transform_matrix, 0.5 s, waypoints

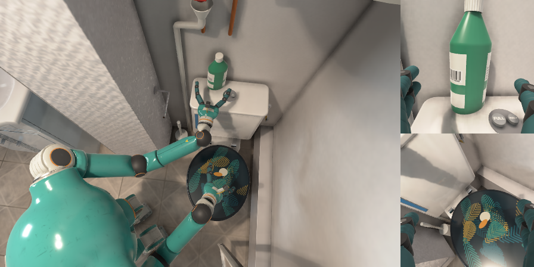R 530 -107 739, 70 29 -66, 7 -94 -33, 126, tips 0 -75 146, 12 74 147, -12 74 147. L 728 207 882, 75 66 -1, 66 -75 -1, 126, tips 0 73 146, 12 -71 147, -12 -71 147. Camera 355 -184 1823, 20 26 -94, 79 -62 0
right matrix: 0.714 0.075 0.696 0.530 -0.184 -0.939 0.290 -0.107 0.675 -0.335 -0.657 0.739; gripper: 0.126; thumb: 0.000 -0.075 0.146; index: 0.012 0.074 0.147; middle: -0.012 0.074 0.147
left matrix: 0.013 0.656 0.754 0.728 -0.003 -0.754 0.656 0.207 1.000 -0.011 -0.007 0.882; gripper: 0.126; thumb: 0.000 0.073 0.146; index: 0.012 -0.071 0.147; middle: -0.012 -0.071 0.147

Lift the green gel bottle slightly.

right matrix: 0.707 0.070 0.704 0.532 -0.185 -0.942 0.280 -0.108 0.683 -0.328 -0.653 0.715
left matrix: -0.001 0.656 0.755 0.729 -0.005 -0.755 0.656 0.206 1.000 -0.003 0.004 0.862; thumb: 0.000 0.073 0.145; index: 0.012 -0.072 0.147; middle: -0.012 -0.072 0.147
